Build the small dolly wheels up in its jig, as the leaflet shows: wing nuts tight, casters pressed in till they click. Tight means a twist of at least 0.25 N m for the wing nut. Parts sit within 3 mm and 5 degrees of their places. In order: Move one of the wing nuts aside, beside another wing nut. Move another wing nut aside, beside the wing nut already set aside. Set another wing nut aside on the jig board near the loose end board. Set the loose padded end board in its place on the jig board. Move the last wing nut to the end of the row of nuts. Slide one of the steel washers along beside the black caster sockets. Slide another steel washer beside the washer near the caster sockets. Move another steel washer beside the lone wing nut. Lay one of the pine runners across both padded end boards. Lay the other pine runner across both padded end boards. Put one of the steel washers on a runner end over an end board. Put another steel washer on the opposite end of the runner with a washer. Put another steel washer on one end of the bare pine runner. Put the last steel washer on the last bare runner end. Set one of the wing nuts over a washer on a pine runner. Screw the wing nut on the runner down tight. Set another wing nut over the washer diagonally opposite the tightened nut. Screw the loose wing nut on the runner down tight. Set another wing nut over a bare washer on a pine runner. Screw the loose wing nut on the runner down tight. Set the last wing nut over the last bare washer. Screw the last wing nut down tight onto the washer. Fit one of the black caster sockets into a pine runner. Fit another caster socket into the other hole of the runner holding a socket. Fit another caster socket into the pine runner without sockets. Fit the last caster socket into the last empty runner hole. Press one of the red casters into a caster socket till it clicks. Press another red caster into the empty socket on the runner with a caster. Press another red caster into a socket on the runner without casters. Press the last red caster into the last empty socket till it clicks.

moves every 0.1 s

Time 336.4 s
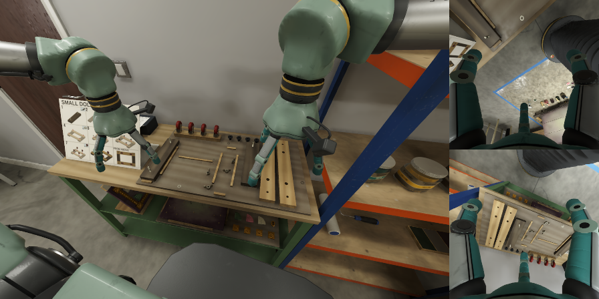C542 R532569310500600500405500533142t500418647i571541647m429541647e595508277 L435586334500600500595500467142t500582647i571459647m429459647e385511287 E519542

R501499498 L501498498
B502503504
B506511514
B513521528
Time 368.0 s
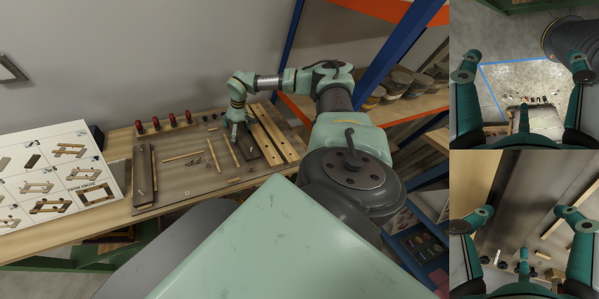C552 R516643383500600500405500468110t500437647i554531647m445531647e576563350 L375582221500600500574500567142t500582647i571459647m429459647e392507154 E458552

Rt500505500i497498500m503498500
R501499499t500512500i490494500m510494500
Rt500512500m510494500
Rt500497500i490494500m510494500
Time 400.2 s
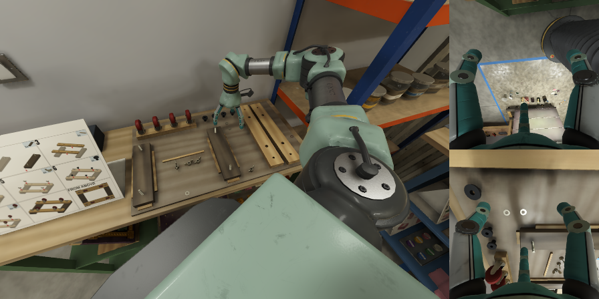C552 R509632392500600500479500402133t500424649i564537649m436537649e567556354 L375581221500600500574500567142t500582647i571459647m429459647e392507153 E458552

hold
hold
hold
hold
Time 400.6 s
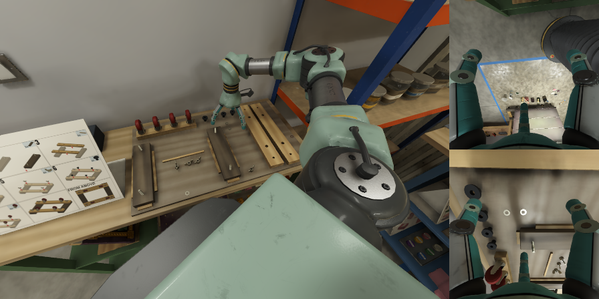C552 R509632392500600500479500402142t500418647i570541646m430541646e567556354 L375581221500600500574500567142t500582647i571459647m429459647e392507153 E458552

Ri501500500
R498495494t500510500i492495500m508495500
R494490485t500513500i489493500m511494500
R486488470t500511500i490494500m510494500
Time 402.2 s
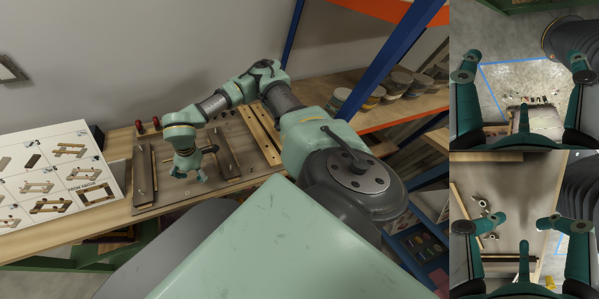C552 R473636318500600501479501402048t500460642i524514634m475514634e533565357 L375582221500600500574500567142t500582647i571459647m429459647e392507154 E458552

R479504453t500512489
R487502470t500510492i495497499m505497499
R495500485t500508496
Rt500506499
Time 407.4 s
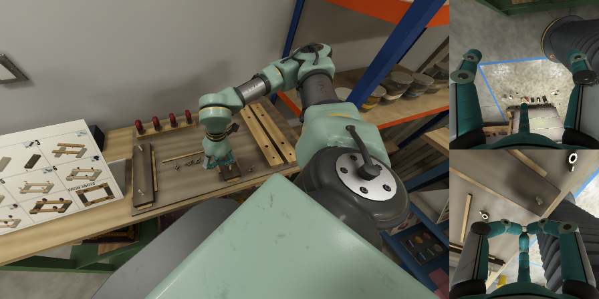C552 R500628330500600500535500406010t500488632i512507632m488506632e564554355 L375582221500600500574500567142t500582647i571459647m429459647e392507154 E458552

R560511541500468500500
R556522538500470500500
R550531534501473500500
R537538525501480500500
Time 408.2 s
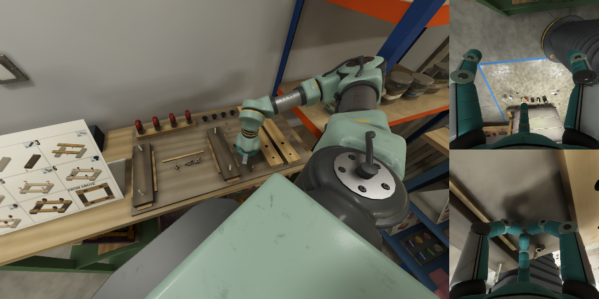C552 R525648348500600500574500433010t500488632i512507632m488506632e589558344 L375582221500600500574500567142t500582647i571459647m429459647e391507154 E458552

R500505499
hold
hold
hold
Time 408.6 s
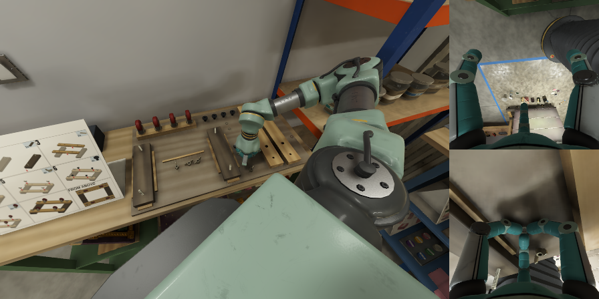C552 R525649348500600500574500433010t500488632i512507632m488506633e588558344 L375582221500600500574500567142t500582647i571459647m429459647e392507154 E458552

hold
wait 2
R500498498
hold
hold
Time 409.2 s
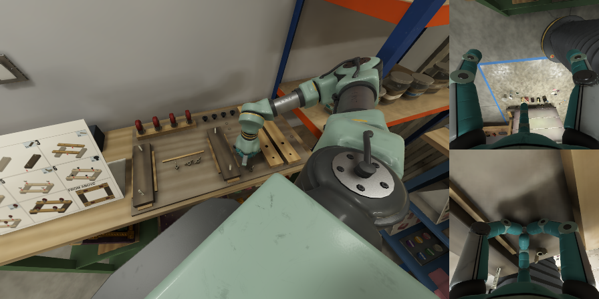C552 R525649348500600500574500433010t500488632i512507632m488506633e588558344 L375582221500600500574500567142t500582647i571459647m429459647e392507154 E458552

R500499499
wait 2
Rt500501499i498499498m503499498
Rt500500499i499500500m501500500
Rt500498500i501501500m499501500
Rt500497500i503502500m497502500
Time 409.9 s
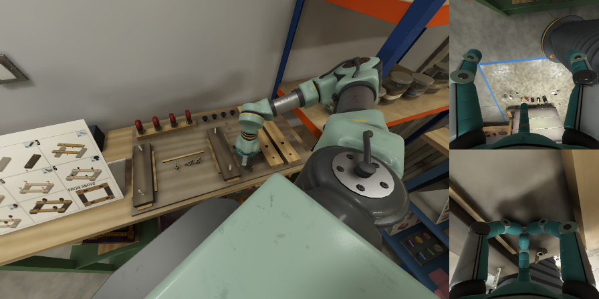C552 R525649348500600500574500433010t500488632i512507632m489507633e588558344 L375582221500600500574500567142t500582647i571459647m429459647e392507154 E458552

Rt500494501i505503500m495503500
Rt500493500i506503500m494503500
hold
Rt500497500
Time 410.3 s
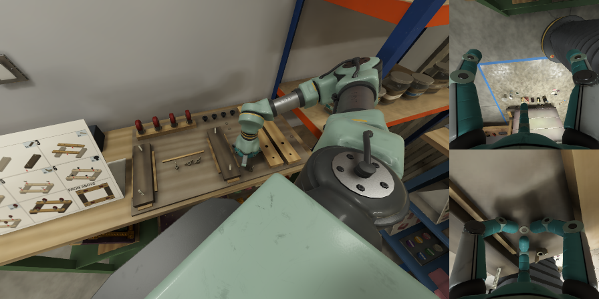C552 R525649348500600500574500433024t500480632i517510632m483510632e588558344 L375582221500600500574500567142t500582647i571459647m429459647e392507154 E458552

Rm499501500
hold
R501492499
R501479499
R500468499
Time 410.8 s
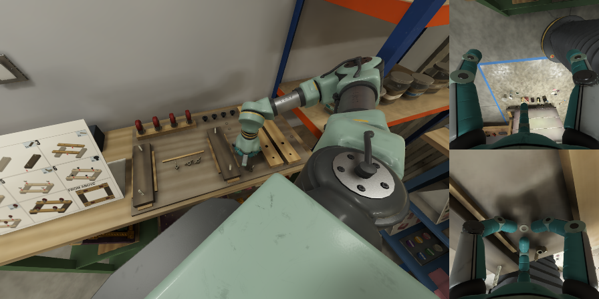C552 R525648347500600500574500433026t500479633i518510632m482511633e589558344 L375582221500600500574500567142t500582647i571459647m429459647e392507154 E458552

R500464499
R500471499
R501482499
hold
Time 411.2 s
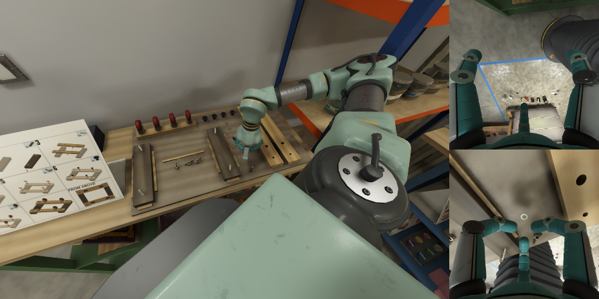C552 R525637348499600500574501433026t500479633i518510632m482511633e592555342 L375582221500600500574500567142t500582647i571459647m429459647e391507154 E458552

hold
hold
hold
Rt500498502i502501502m498501502
Rt500485511i513508511m487508511
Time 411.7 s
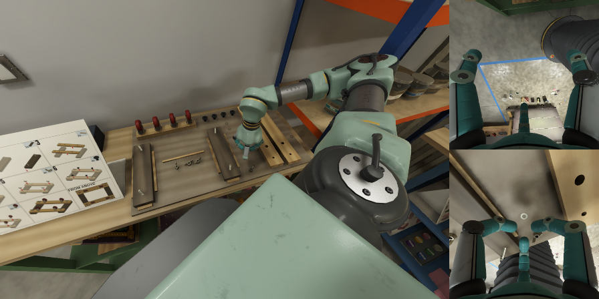C552 R525637347500600500574500433029t500478634i519511634m481511634e592555342 L375582221500600500574500567142t500582647i571459647m429459647e392507154 E458552

Rt500466516i532519517m467519517
Rt500454512i545526512m455526512
Rt500458504i540523503m460523503
Rt500471498
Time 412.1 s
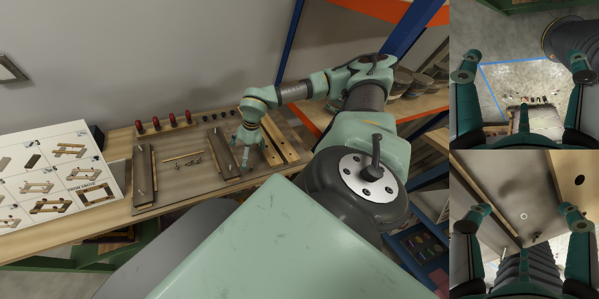C552 R525637348500600500574500433133t500427649i566538649m435538649e592555342 L375582221500600500574500567142t500582647i571459647m429459647e392507154 E458552

hold
hold
Rm499500499
R501499503500505500500t500511500i493496500m507496500
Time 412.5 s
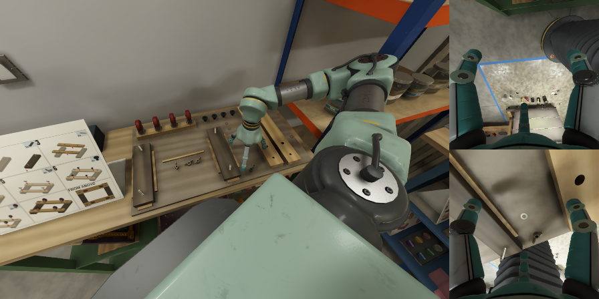C552 R525637348500600500574500433142t500418647i571541647m430541647e592555342 L375582221500600500574500567142t500582647i571459647m429459647e392507154 E458552

R503498508500514500500t500513500i490494500m510494500
R505498516500527500500t500511499i491495499m509495499
R508497523500541500500t500507499i492495499m508495499
R510497529500551500500t500506500i491495500m509495500
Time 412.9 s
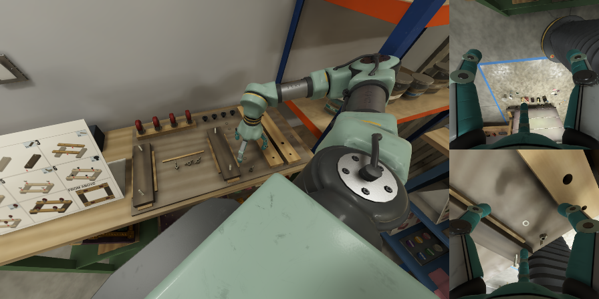C552 R526636352500600500553500415121t500432646i559534647m441534647e593556341 L375582221500600500574500567142t500582647i571459647m429459647e392507154 E458552

R512496533500558500500t500505500i490494500m510494500
R512496534500560500500t500505500i496498500m504498500
R512496535500561500500t500506500i496498500m504498500e498498502
R512496534500561500500t500503500i499500500m501500500e497497504
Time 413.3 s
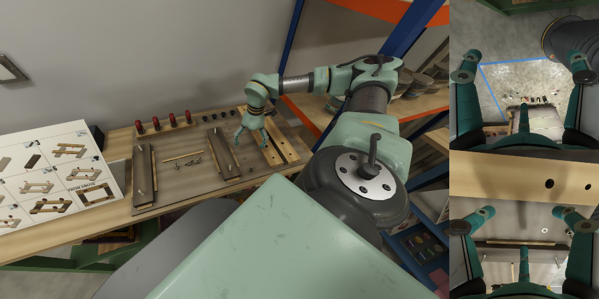C552 R531636366500600499475499403103t500440647i551530647m449530647e594556340 L375582221500600500574500567142t500582647i571459647m429459647e391507154 E458552

R512496535500562499500t500499501i493496500m507496500
R511496534501560499500t500499500i498499500m502498500
R511496532501558500500t500504500i499499500m501499500
R510496527501549500500i497498500m503498500
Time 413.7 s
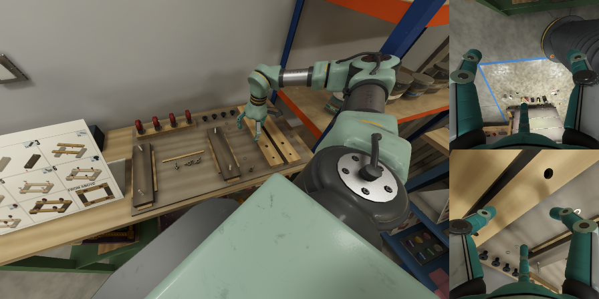C552 R535634378500600500417500444097t500442647i548528647m452528647e592555342 L375582221500600500574500567142t500582647i571459647m429459647e392507154 E458552

R508497521500539500500i501500500m499501500
R505498513500525500500t500502500i497498500m503498500
R502498506500513500500t500501500i502501500m498501500
hold
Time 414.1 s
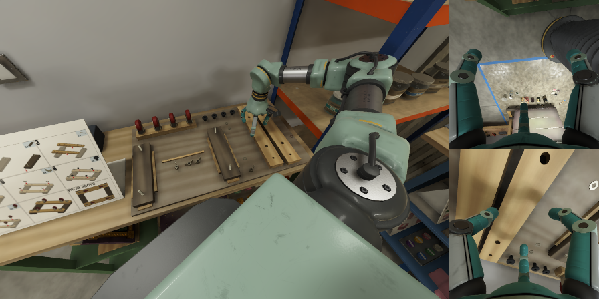C552 R536634383500600500404500470093t500444647i547527647m453527647e591555342 L375582221500600500574500567142t500582647i571459647m429459647e392507154 E458552

hold
hold
hold
R502508499
R503516500
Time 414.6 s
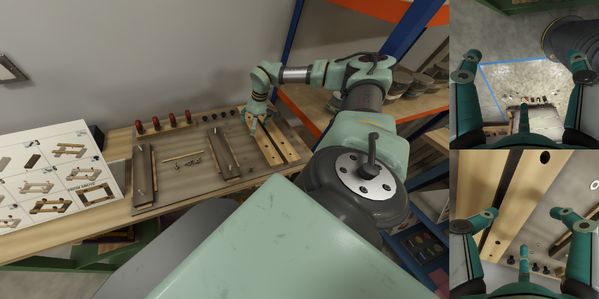C552 R537635383500600500404500470096t500444647i548528647m452528647e591555342 L375582221500600500574500567142t500582647i571459647m429459647e392507154 E458552

R503521499
R502519500
R501512499
R500505499
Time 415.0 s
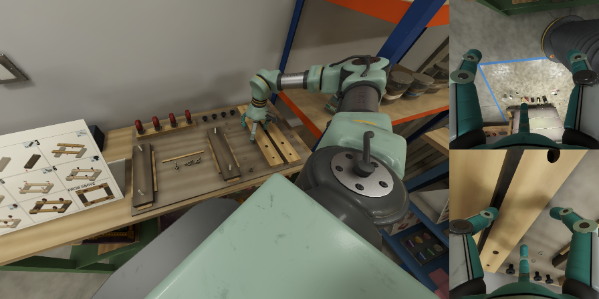C552 R537642383500600500404500470096t500444647i548528647m452528647e590557343 L375582221500600500574500567142t500582647i571459647m429459647e392507154 E458552

R496500497
R492498496
R492498496
R495499498t500503500
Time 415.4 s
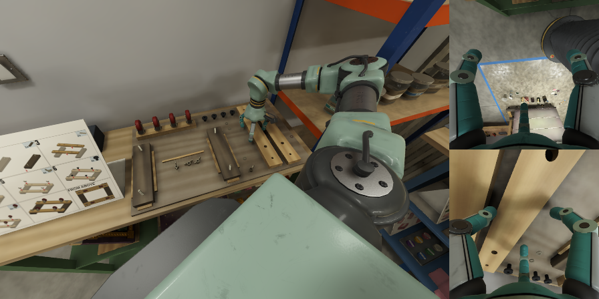C552 R535642382500600500404500470098t500441647i548528647m452528647e589557344 L375582221500600500574500567142t500582647i571459647m429459647e391507154 E458552

R501500499t500504500
R505502501
R505506500t500504500
R503509500
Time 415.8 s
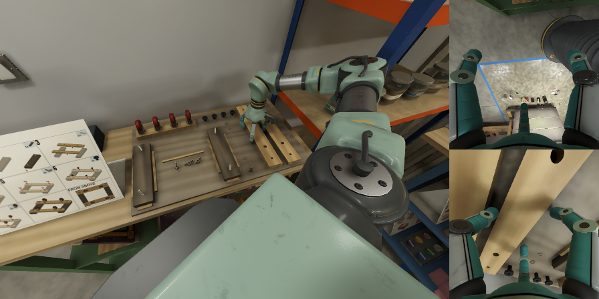C552 R536644383500600500404500470095t500445647i548528647m452528647e589558344 L375582221500600500574500567142t500582647i571459647m429459647e392507154 E458552

R502507499t500501500
Rt500499500
hold
Rt500503500i497498500m503498500
Rt500511500i490494500m510494500
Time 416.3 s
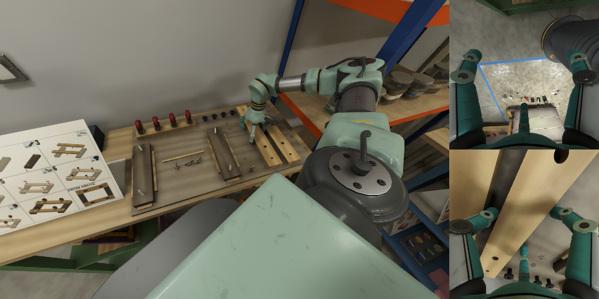C552 R537645383500600500404500470095t500445647i548528647m452528647e589558344 L375582221500600500574500567142t500582647i571459647m429459647e392507154 E458552

Rt500511500
Rt500498500i490494500m510494500
Rt500501500i499499500m501499500
Rt500506499i496496499m504497499
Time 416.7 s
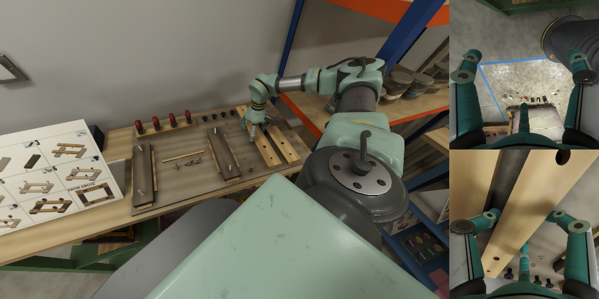C552 R537645383500600500404500470078t500448647i539523647m461523647e589558344 L375582221500600500574500567142t500582647i571459647m429459647e392507154 E458552

Rt500513498i494495498m507495498
Rt500510499i491494498m509494498
Rt500514498i488492497m512492497
R500498499m509491498
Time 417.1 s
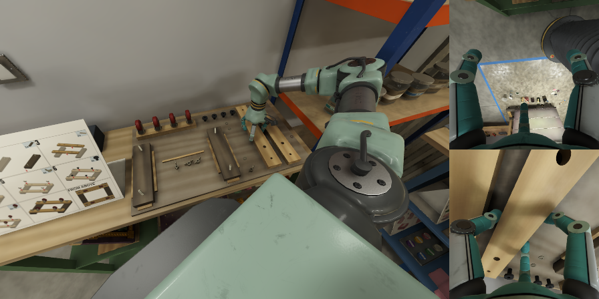C552 R537645383500600500404500470072t500451646i535523646m465523646e589558344 L375582221500600500574500567142t500582647i571459647m429459647e392507154 E458552

Rt500514498i494492498m506491498
Ri497491499m503491499
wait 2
R499486499i498491499m503490499
R496472498500498500500
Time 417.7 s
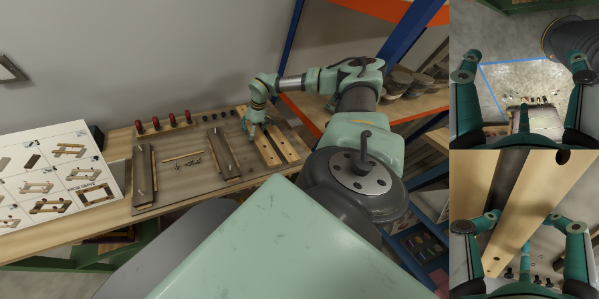C552 R537643383500600500405500470068t500451646i532522645m468522646e589558344 L375582221500600500574500567142t500582647i571459647m429459647e392507154 E458552

R487454496501493500500e501487501
R476444493500487500500i499490499m502490498e493485506
R459444489500478500500e481483511
R445451486500470500500e467483518
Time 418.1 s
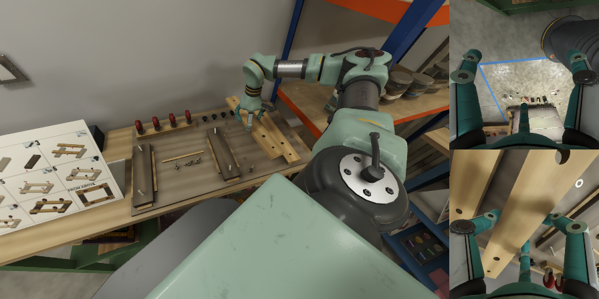C552 R529628381500600500409500458068t500451646i532521646m468521646e588554344 L375582221500600500574500567142t500582647i571459647m429459647e391507154 E458552

R434463483500463500500i500490499m500490499e455483523
R428473482500460499500
R425482481500459499500
R424488481500458500500
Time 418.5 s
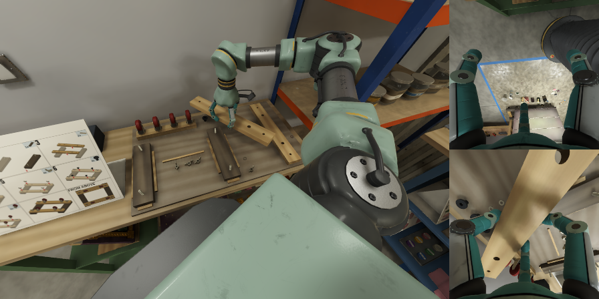C552 R502617375501600500443500418068t500450646i532521646m468521646e571548352 L375582221500600500574500567142t500582647i571459647m429459647e392507154 E458552

R424493481500458501500
R424497481500458501500
R424501481500458500500
R426506481500458500500
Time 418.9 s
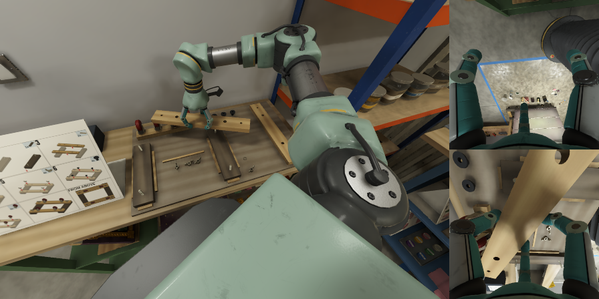C552 R478617369501600500485500401068t500450646i532521646m468521646e547546357 L375582220500600500574500567142t500582647i571459647m429459647e392507153 E458552

R432515483500461501500
R441524485500467501500
R460529489500477501500
R478527494501487501500
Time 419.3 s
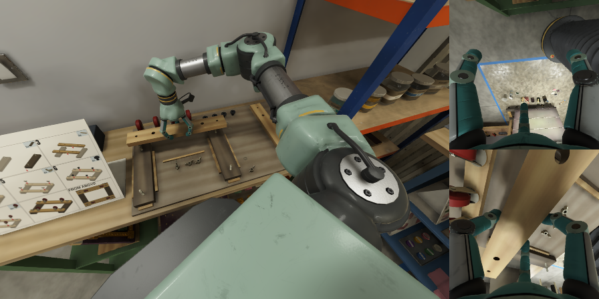C552 R456626364501600499529499404068t500450646i532521646m468521646e525549357 L375582220500600500574500567142t500582647i571459647m429459647e393507153 E458552

R494517498
R500507499
R502500500
hold
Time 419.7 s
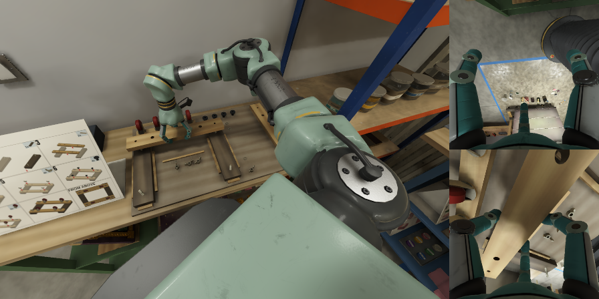C552 R454629364500600500531500405068t500450646i532521646m468521646e522552356 L375582220500600500574500567142t500582647i571459647m429459647e392507153 E458552

hold
hold
hold
hold
R503498499
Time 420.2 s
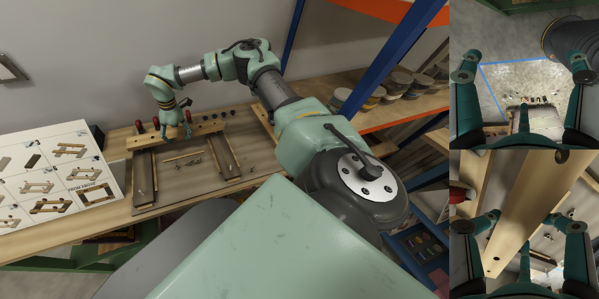C552 R454629364500600500531500405068t500450646i532521646m468521646e523552356 L375582220500600500574500567142t500582647i571459647m429459647e392507153 E458552

hold
hold
hold
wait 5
R501501500
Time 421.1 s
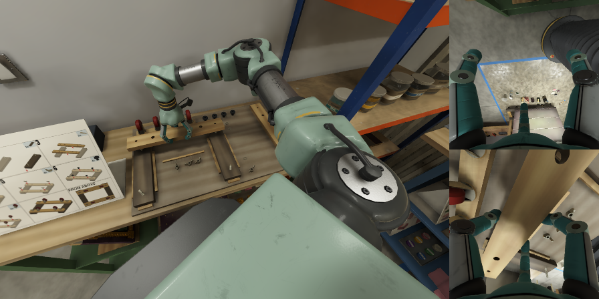C552 R455629364500600500531500405068t500450646i532521646m468521646e523552356 L375582220500600500574500567142t500582647i571459647m429459647e392507153 E458552

R501505499
R501508499500500499500
R501508499
R501505500
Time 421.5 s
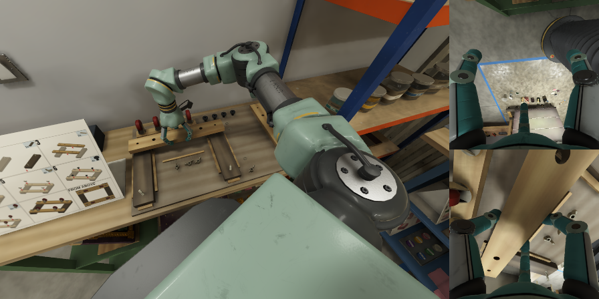C552 R454632364501600500531499405068t500450646i532521646m468521646e522554356 L375582220500600500574500567142t500582647i571459647m429459647e392507153 E458552

hold
R501499500501500501500
hold
hold
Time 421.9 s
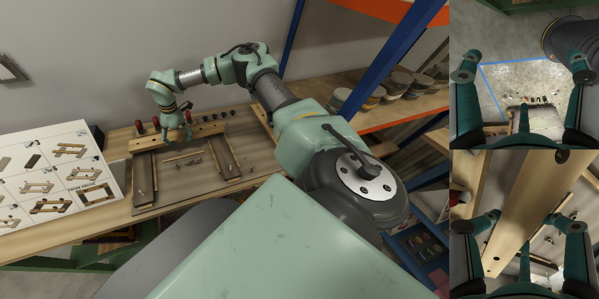C552 R454633364501600501531500405068t500450646i532521646m468521646e522554356 L375582220500600500574500567142t500582647i571459647m429459647e392507153 E458552

R502505499
R501512499
R501516499
R501514500500500500500t500511499i500493500m500493500
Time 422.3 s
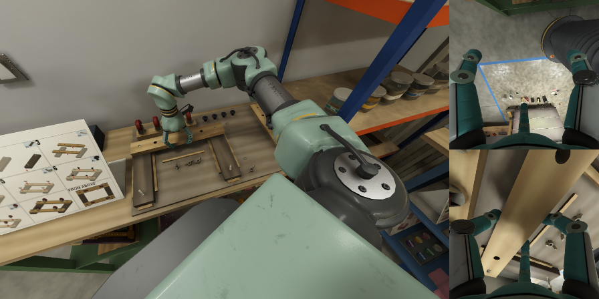C552 R454637364501600500531500405068t500450646i532521646m468521646e522557356 L375582220500600500574500567142t500582647i571459647m429459647e392507153 E458552

R501508500t500504500i500498500m500497500
Rt500499500i501500500m499500500
Rt500498500i502501500m498501500
Rt500497500i504501500m496502500
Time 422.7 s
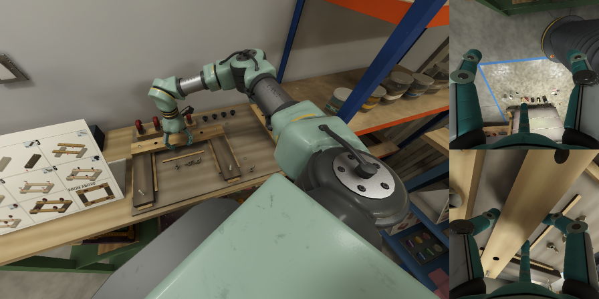C552 R454639364501600500531500405072t500447646i533522646m467522646e521558356 L375582220500600500574500567142t500582647i571459647m429459647e392507153 E458552

Rt500497500i504502500m496502500
Rt500491500i514506500m486506500
Rt500494500i513506501
Rt500499500m490504500
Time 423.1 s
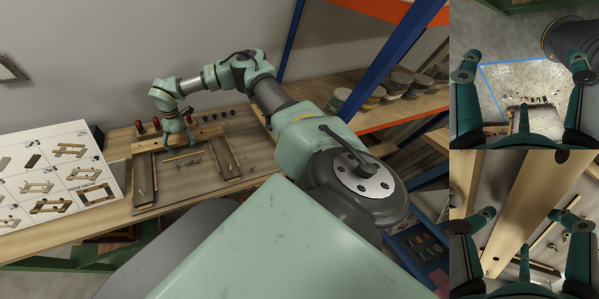C552 R454639364501600500531500405094t500440647i546527647m455527646e521558356 L375582220500600500574500567142t500582647i571459647m429459647e392507153 E458552

R502499499t500503500m495501500
R502497499t500503500i502500500
R503488500e500490500
R507477501500503500500
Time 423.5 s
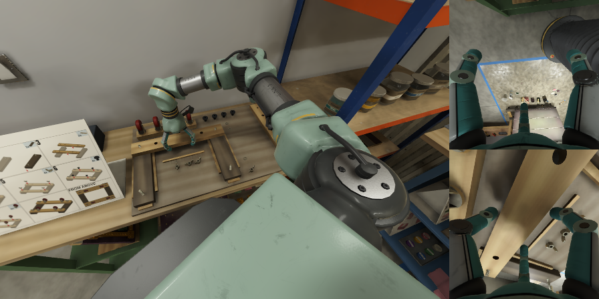C552 R455638364501600500531500405096t500443647i548528647m452528646e521558356 L375582220500600500574500567142t500582647i571459647m429459647e392507153 E458552

R523470505500510500500
R542471509500518500500
R560478513500525500500
R569485516500529501500
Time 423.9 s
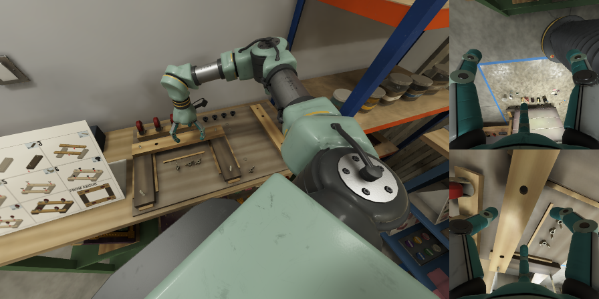C552 R466630367501600501514501401096t500443647i548528647m452528646e534552358 L375583220500600500574500567142t500582647i571459647m429459647e392508153 E458552

R574493517500531500500
R575497517500532500500
R574501517500532500500
R574503516499532500500
